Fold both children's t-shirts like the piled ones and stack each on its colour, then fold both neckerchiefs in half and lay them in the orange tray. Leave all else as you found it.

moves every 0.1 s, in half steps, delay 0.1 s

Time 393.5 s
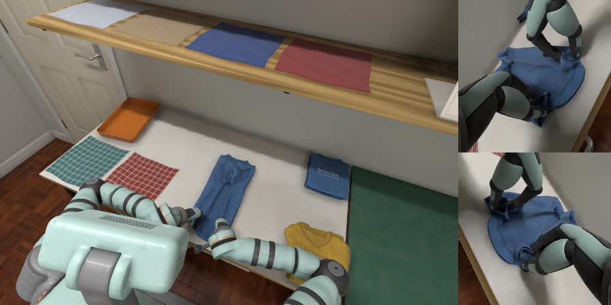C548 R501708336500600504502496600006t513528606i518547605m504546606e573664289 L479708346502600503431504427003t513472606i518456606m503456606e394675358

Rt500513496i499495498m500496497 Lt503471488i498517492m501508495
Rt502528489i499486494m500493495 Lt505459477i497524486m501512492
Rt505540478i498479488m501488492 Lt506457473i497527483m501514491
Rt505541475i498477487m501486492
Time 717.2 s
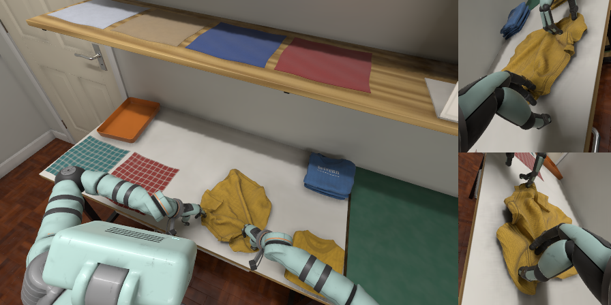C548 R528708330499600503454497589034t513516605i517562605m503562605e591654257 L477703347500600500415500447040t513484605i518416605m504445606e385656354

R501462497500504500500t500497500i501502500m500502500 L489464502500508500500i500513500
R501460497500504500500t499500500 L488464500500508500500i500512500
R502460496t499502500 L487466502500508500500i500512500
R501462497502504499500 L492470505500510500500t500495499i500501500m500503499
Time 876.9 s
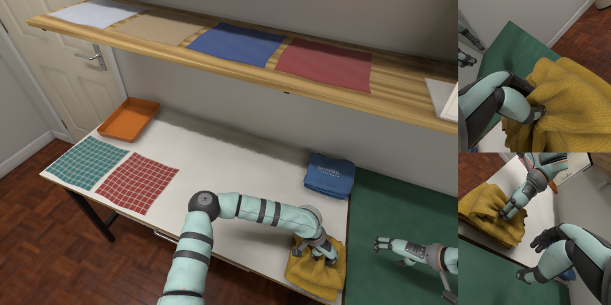C548 R623671307505599513426495567044t513511605i518567605m503567605e664650222 L583696312500600500406500535013t514470602i517445604m503444605e489647329

Lt499503501i500501500
Lt499503501m500501500
hold
Li501500500
Lt500502500
L496498501i500499500
hold
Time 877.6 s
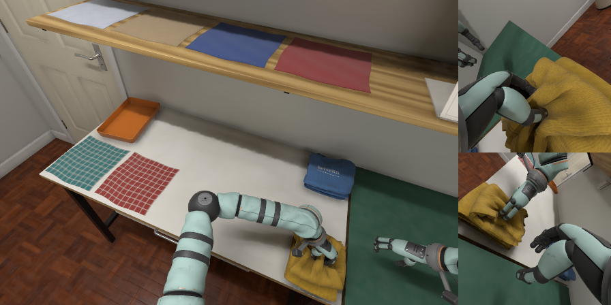C548 R623671307505599513426495567044t513511605i518567605m503567605e664650222 L583696312500600500406500535016t513474604i518445605m503444605e489647329

hold
Lt500501501
L497496499
L497488499
L496480498
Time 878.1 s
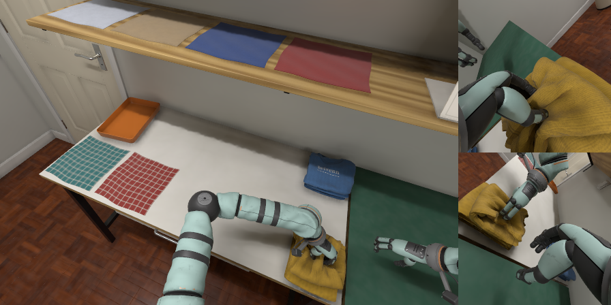C548 R623671307505599513426495567044t513511605i518567605m503567605e664650222 L582696312500600500406500535019t513476604i517444605m503444605e489647329

L496476498
L492474503500496500500m500500501
L478466514499486496500
L463458524498478494500
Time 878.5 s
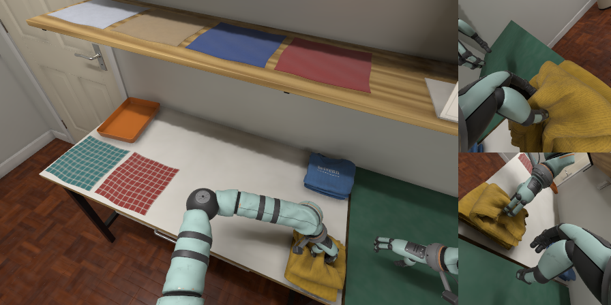C548 R623671307505599513426495567044t513511605i518567605m503567605e664650222 L581691313500600500405500533019t513476605i517444605m503444605e488644329

L455454530498474494500
L455454530499472496500
L456454528498472494500
L463460524498478494500
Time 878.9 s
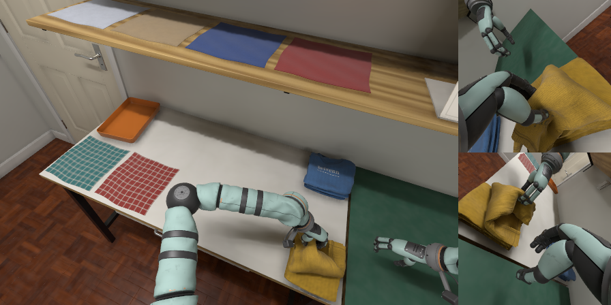C548 R623671307505599513426495567044t513511605i518567605m503567605e664650222 L572681320505600500401505513019t513476605i517444605m503444606e476638329

L479478511499488498500
Lt500501500i500500501
Lt500507500i500494501m500494500
Lt500512500i500489500m500489499
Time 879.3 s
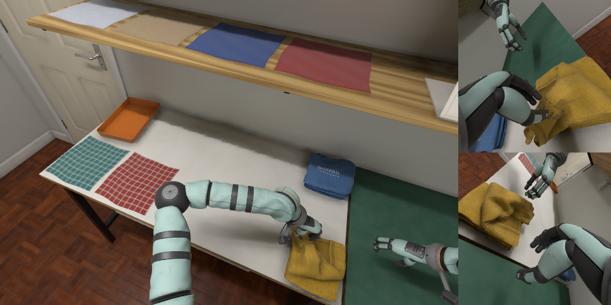C548 R623671307505599513426495567044t513511605i518567605m503567605e664650222 L568678322507600500400507504020t513477605i517444605m503444606e469635328

Lt500516500i500484500m500484500
Lt500518500i500483500m500483500
Lt500515500i500486500m500486500
hold
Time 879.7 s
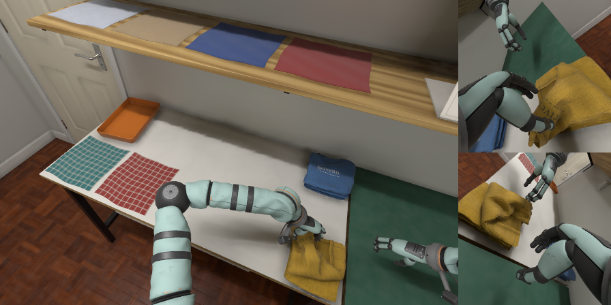C548 R623671307505599513426495567044t513511605i518567605m503567605e664650222 L569678322507600500400507505057t513495605i518425606m503425606e469635328

hold
hold
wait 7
R482502516498514501500t500499500i500501500m500501500 L493500519500498500500t500496500i500504500m500505500
R465510535497526502500 L489506538501496502500t500490500i500510500m500510500
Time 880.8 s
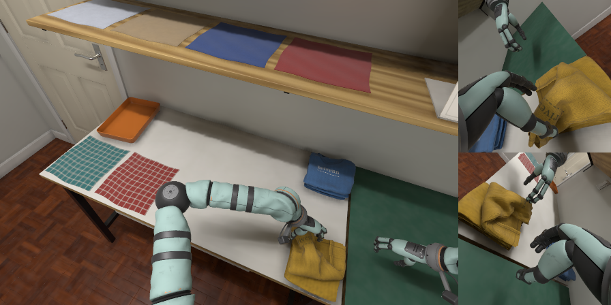C548 R623671307505599513427495568044t513511605i518567605m503567605e663651224 L569678323507600500400507504069t513502605i518420606m503420605e469635328

R461512542497530502500 L488508544499494503500t500489500i500511500m500511500
R461510542498530504500 L488508544499494503500t500496500i500502500m500501500
R461508540498530504500 L489508541501494502500t501482498i500510499m500506499
R461510540498532504500 L489506541501496502500t500498500i500502500m500502500
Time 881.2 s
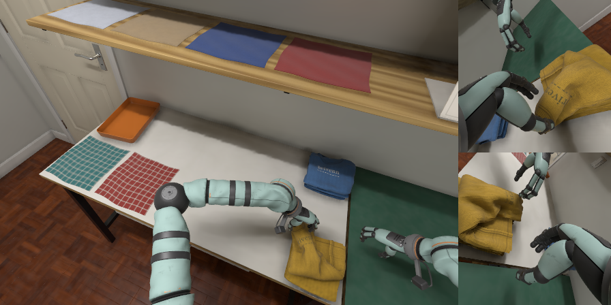C548 R616674316505599509443496582045t513511605i518568605m503568605e661651232 L566680332505600499400505501050t513492605i518430606m503429605e468637328

R461510540498532504500 L489506541501496502500t500490499i500508499m500506499
R462510541498530504500 L489508541501494502500t499506500i500497500m500499500
R464510540498530504500 L489506541502494503500i500497500m500499500
R463510538498530504500 L489506541501494504500e508502502
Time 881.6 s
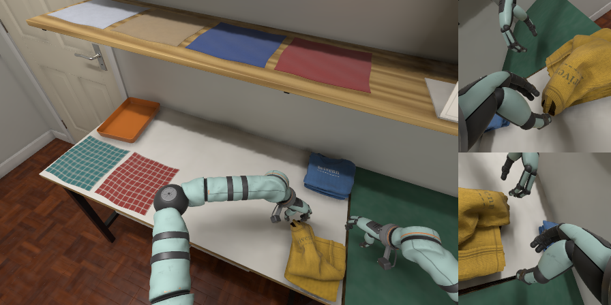C548 R607677325504600505464497593045t513511605i518568605m503568605e657652243 L564682341503600500400503497037t513484604i518435605m503433605e467639328

R464510540498530504500 L490508540e508504502
R464510540498532504500 L491506542501496502500t500501500
R463510538498532504500 L490506543501494502500
R465510537498528504500 L489506538501494502500
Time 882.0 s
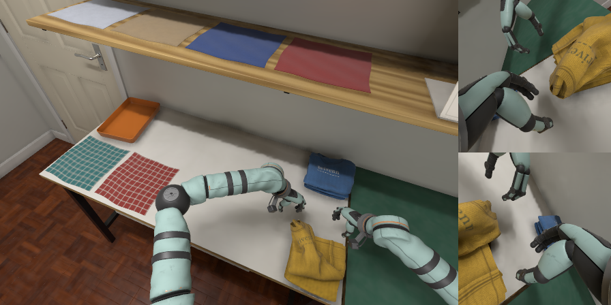C548 R598681335501600501491499600045t513511605i518568605m503568605e647651258 L562685352501600500400501493046t512490604i518432605m503432605e469640328

R478506521499516503500 L493502522501496502500
hold
R499496496
hold
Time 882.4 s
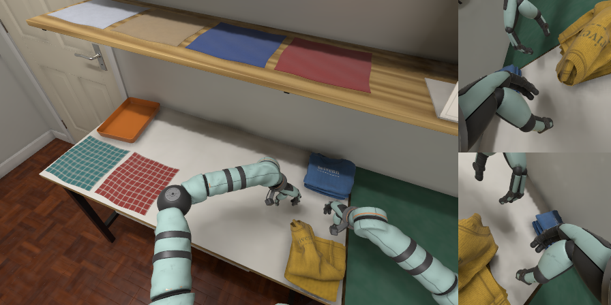C548 R594682340500600500501500600045t513511605i518568605m503568605e644651261 L560686357500600500400500491046t512490604i518432605m503432605e469641329

hold
hold
L502498499
R502498499
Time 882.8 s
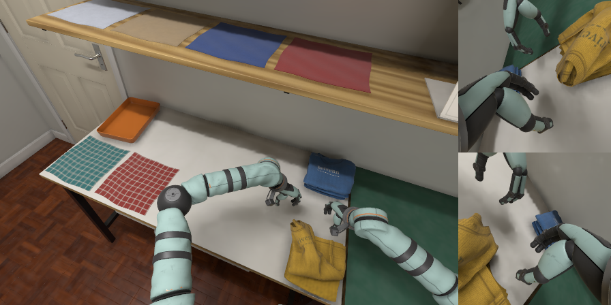C548 R594682340500600500501500600045t513511605i518568605m503568605e644651261 L561686357500600500400500491046t512490604i518432605m503432605e469641329

hold
R501496497
hold
hold
R496498493500486500500
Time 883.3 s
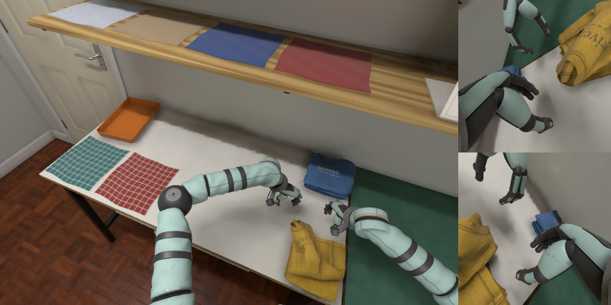C548 R595682340500600500501500600045t513511605i518568605m503568605e644651261 L561686357500600500400500491046t512490604i518432605m503432605e470641329

R492498488503470501500
R494498487503466501500
R494498487501466502500
R494498487501464502500
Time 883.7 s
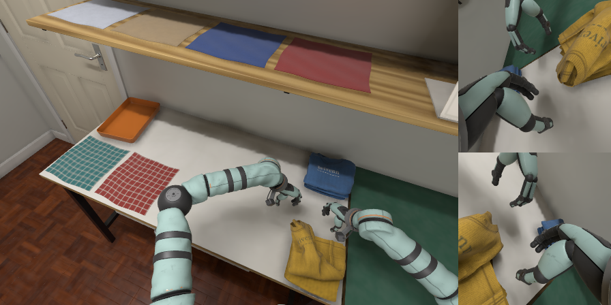C548 R594683338499600501483499599045t513511605i518568605m503568605e646654259 L561686357500600500400500491046t512490604i518432605m503432605e470641329

R494498487501464502500
R492500488501466502500
R492500488501466502500
R492498488503464501500
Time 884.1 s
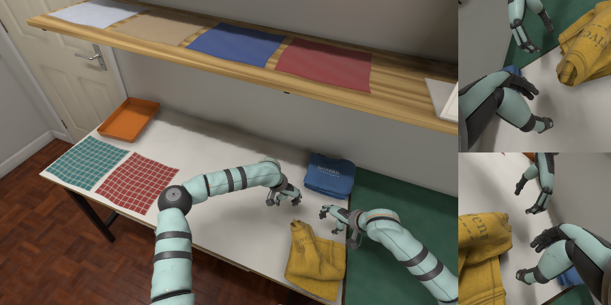C548 R592683336498600502457497590045t513511605i518568605m503568605e647657257 L561686357500600500400500491046t512490604i518432605m503432605e470641329

R492498488503464501500
R492500488501466502500
R492498488501466502500
R494498487501466502500
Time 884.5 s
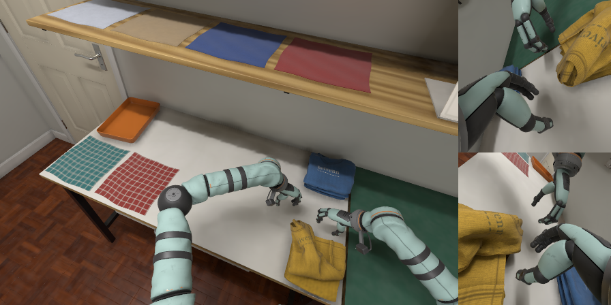C548 R591683334496600503434496575045t513511605i518568605m503568605e647659257 L561686357500600500400500491046t512490604i518432605m503432605e470641329

R494498487501466502500
R492500488501466502500
R492500488502464499500
R492498488502464499500
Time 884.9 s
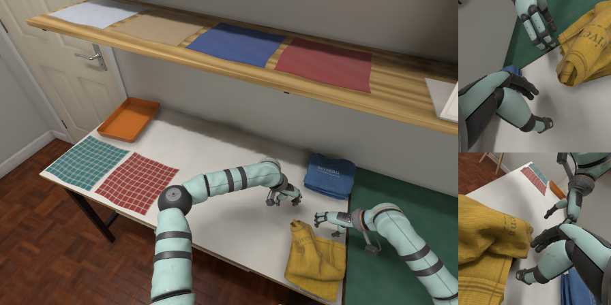C548 R589684331494600502415494552045t513511605i518568605m503568605e645662259 L561686357500600500400500491046t512490604i518432605m503432605e470641329

R492498488501466502500
R493500490501466502500
R492502488501466502500
R493508490501470502500
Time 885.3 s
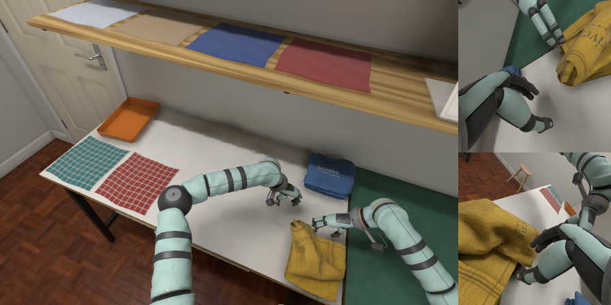C548 R587684329493600502404493527045t513511605i518568605m503568605e642663261 L561686357500600500400500491046t512490604i518432605m503432605e470641329

R493516493501476502500
R493522493500478500500
R494522494500480500500
R495518496501488502500
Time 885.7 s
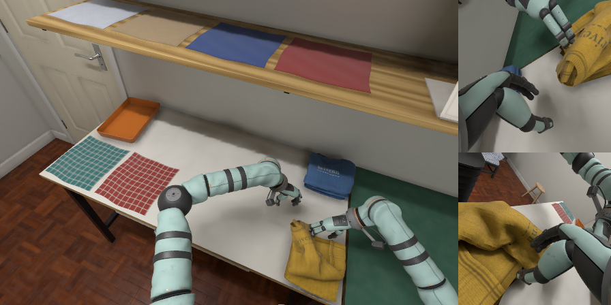C548 R586688328492600501401492509045t513511605i518568605m503568605e640665263 L561686357500600500400500491046t512490604i518432605m503432605e470641329

R498514497
R501514497
R501514497
R501514497
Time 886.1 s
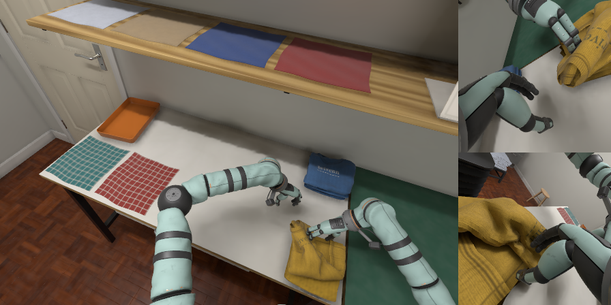C548 R586692328491600501401491504045t513511605i518568605m503568605e638667263 L561686357500600500400500491046t512490604i518432605m503432605e470641329

R499514498
R499514498
R501512497
R501506497
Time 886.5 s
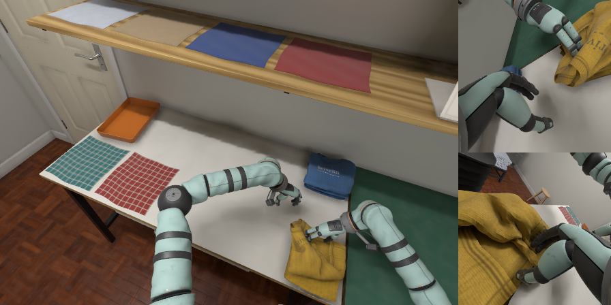C548 R586696328491600501401491504045t513511605i518568605m503568605e638669263 L561686357500600500400500491046t512490604i518432605m503432605e470641329

hold
hold
R499500498499500498500m500501501
hold
hold
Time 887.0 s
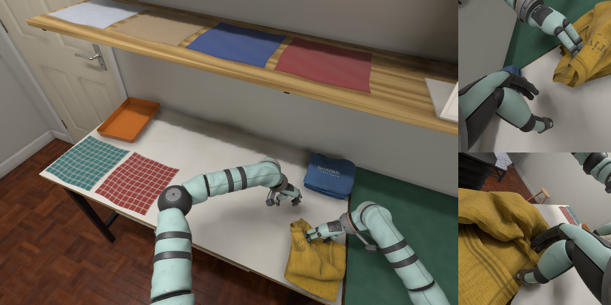C548 R586697328491600501401491504045t513511605i518568605m503568605e638670263 L561686357500600500400500491046t512490604i518432605m503432605e470641329

R501502497501500504500t500504500i500496500m500496500
R501504497500500512500t500505500i500495500m500495500
R499502498501500509500t500505500i500495500m500495500
R496502498501500504500t500505500i500495500m500495500
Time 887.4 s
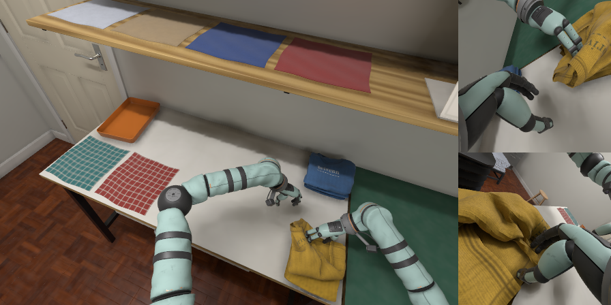C548 R586697328486599501401486504041t513512605i518566605m503565605e638671262 L561686357500600500400500491046t512490604i518432605m503432605e470641329

R494502499501500504500i500495500m500495500
R493502500501500504500t500505500i500495500m500495500
R492502498499500506500t500505500i500495500m500495500
R493502497499500506500t500506500i500495500m500495500
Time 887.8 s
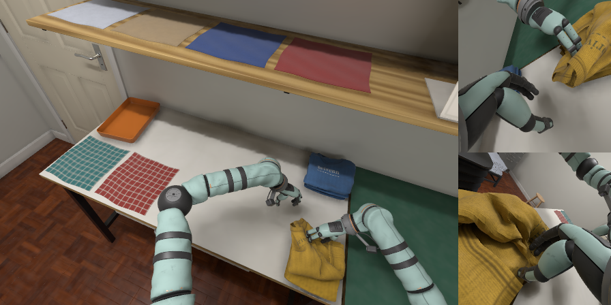C548 R585697328483599502402483504033t513514605i518560605m503560605e638672262 L561686357500600500400500491046t512490604i518432605m503432605e470641329

R494504499500500507500t500506500i500495500m500495500
R492504498501500509500t500507500i500495500m500495500
R492504498499500510500t500502499i500495500m500494500
R493504500500500512500i500495500m500494500
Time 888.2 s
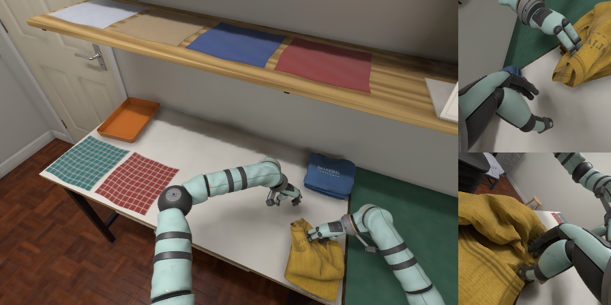C548 R584697328478598501403478504025t512517605i518555605m503554606e637674261 L561686357500600500400500491046t512490604i518432605m503432605e470641329

R493504500502500513500i500495500m500494500
R493506497501500516500i500494500m500494500
R493506497500500522500i500494499m500494499
R492508498500500522500i500494499m500494499
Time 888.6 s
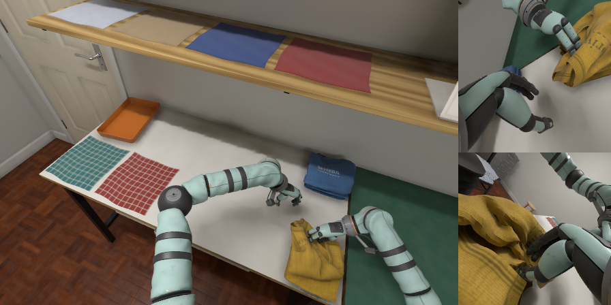C548 R582697328469595502405469504019t512517604i518549606m503547606e637676260 L561686357500600500400500491046t512490604i518432605m503432605e470641329

R490508499500500514500i500494500m500494500
R490506499m500495500
R490506499t501500501i500494499m500496500
Rt501508499i499494498m500497498
